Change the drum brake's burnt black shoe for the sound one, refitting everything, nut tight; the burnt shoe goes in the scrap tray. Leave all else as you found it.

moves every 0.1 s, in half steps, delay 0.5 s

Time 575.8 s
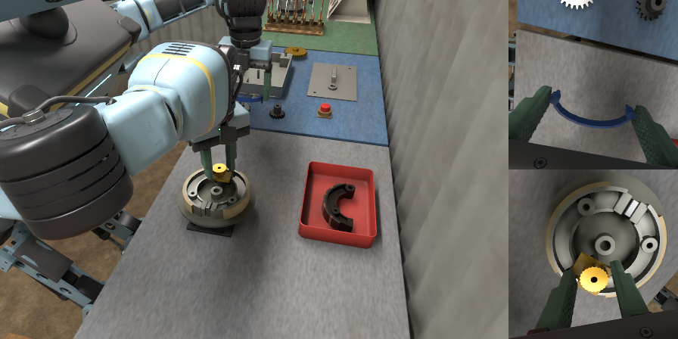C541 R484619382500600500419500441032e458554311 L496608438499600500598501478086e478564513

R501500498500380500500
R500500500500380500500
R500502500499380502500e504518500
R500500500499380502500
R500500500499380502500e502508501
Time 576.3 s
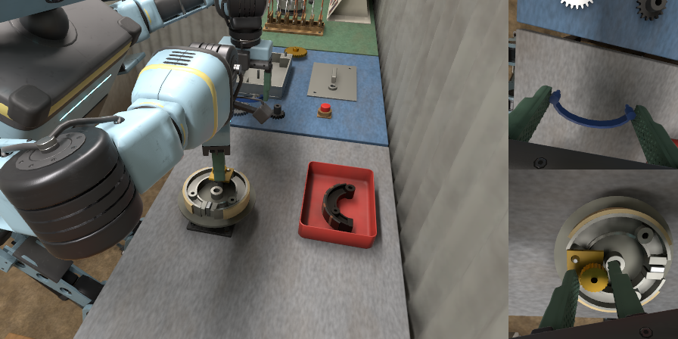C541 R484619382500600500517500401032e460561310 L496608438499600500598501478086e478564513

R500500500499380502500
R500498500500380500500
R500500500500384500500e501510498
R500502500500386500500
R499500502499384502500
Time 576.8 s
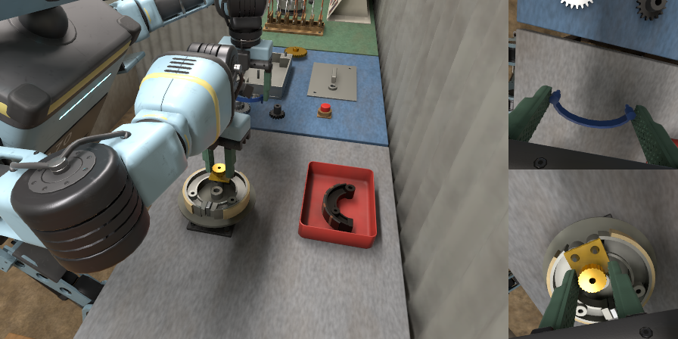C541 R484619382500600500596500473032e461565309 L496608438499600500598501478086e478564513

R500500500499386502500e501512498
R500500500500386500500
R500500500500384500500
R500502500499386502500e501510498
R500500500499386502500
